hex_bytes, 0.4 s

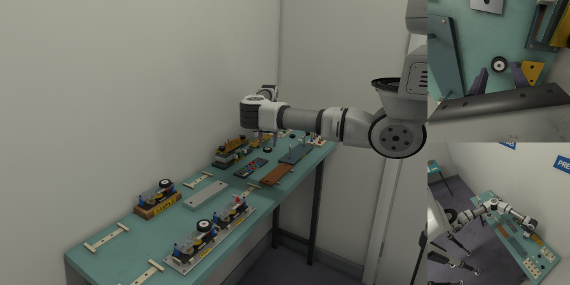R 212 510 1182, 0 100 0, -95 0 32, 49. Base. Camera 1347, -2 39 92, 100 5 0

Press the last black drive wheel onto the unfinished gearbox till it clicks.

7F98078448008008008D7800800800
